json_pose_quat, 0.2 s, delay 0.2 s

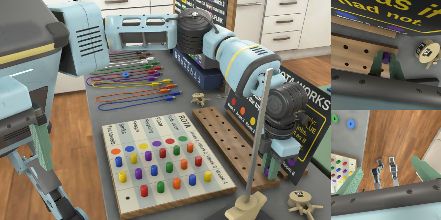R 492 -109 1043, 0 0 -100, 0 -100 0, 110. L 613 443 774, 0 0 -100, 87 -50 0, 16. Base. Camera 831 -164 1307, -60 62 -51, 72 69 -1
{"right": {"position": [0.492, -0.109, 1.043], "rotation": [0.000, -1.000, 0.000, 0.000], "gripper": 0.110}, "left": {"position": [0.613, 0.443, 0.774], "rotation": [0.001, -0.866, -0.500, 0.000], "gripper": 0.016}, "base": [0.000, 0.000, 0.000]}

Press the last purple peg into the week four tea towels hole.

{"left": {"position": [0.611, 0.441, 0.792], "gripper": 0.000}}
